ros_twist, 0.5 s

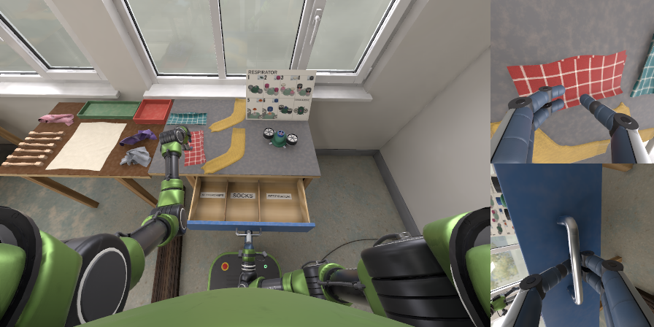R 285 -17 669, 88 -2 -47, -47 1 -88, 0, tips 0 -1 141, 12 3 144, -12 3 144. L 720 313 837, 28 0 -96, 96 -1 28, 22, tips 0 20 145, 12 -19 147, -12 -19 147. Base. Head 0 57. Camera 103 1 1599, 54 0 -84, 0 -100 0

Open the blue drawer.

right_twist: {linear: {x: -0.008, y: 0.000, z: 0.000}, angular: {x: 0.00, y: 0.00, z: 0.00}}
right_gripper: {position: 0.000}
right_thumb: {thumb_x: 0.000, thumb_y: -0.043, thumb_z: 0.026}
right_index: {index_x: 0.000, index_y: 0.035, index_z: 0.018}
right_middle: {middle_x: 0.000, middle_y: 0.036, middle_z: 0.018}
left_twist: {linear: {x: 0.000, y: 0.000, z: 0.000}, angular: {x: 0.00, y: 0.00, z: 0.00}}
left_gripper: {position: 0.022}
left_thumb: {thumb_x: 0.000, thumb_y: 0.000, thumb_z: 0.000}
left_index: {index_x: 0.000, index_y: 0.000, index_z: 0.000}
left_middle: {middle_x: 0.000, middle_y: 0.000, middle_z: 0.000}
cmd_vel: {linear: {x: 0.000, y: 0.000}, angular: {z: 0.000}}
head: {pan: 0.00, tilt: 0.00}
